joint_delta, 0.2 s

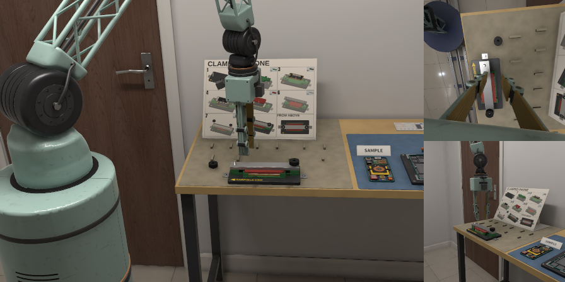R joints 38 44 122 -2 13 67, 532 -395 98, 0 -1 -100, 97 -22 0, 44. Torso joints 220. Base. Camera -931 -530 801, 89 15 -42, 14 -99 -6

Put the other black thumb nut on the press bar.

R478497514524493273500 B500500500
